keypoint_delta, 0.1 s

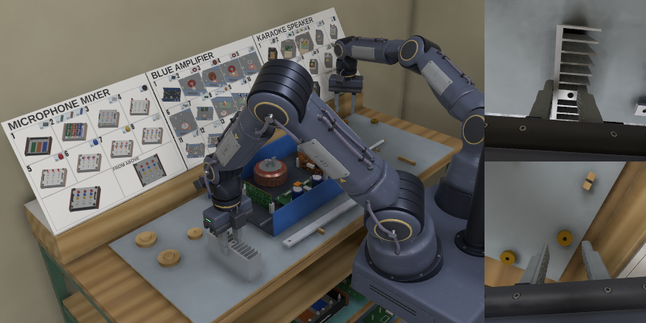R 310 818 1681, 0 100 0, -95 0 31, 42. L -78 815 971, 0 100 -1, 74 0 67, 29. Base. Camera 1730, -3 51 86, 100 6 0

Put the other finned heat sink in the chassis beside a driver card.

R500500500 L500494500479499482520499518 B500500500
